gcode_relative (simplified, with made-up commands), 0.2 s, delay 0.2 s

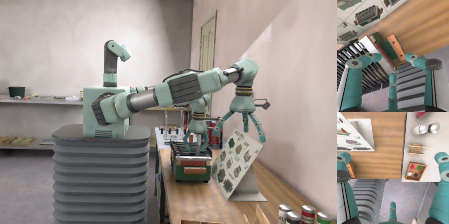R 545 -300 310, 0 0 -100, -50 -87 0, 142, tips 0 -97 137, 84 49 137, -84 48 137. L 433 -6 177, -1 6 -100, 0 -100 -6, 59, tips 0 39 147, 32 -19 146, -32 -19 146. Base. Camera 205 -1334 517, 7 99 -12, 100 -6 4

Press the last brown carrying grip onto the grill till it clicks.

T1 G91 G1 X-0.1 Y0.3 Z0.1
T2 G91 G1 X8.6 Y37.6 Z30.2 A-0.9 B-0.1 C0.0 S93.7
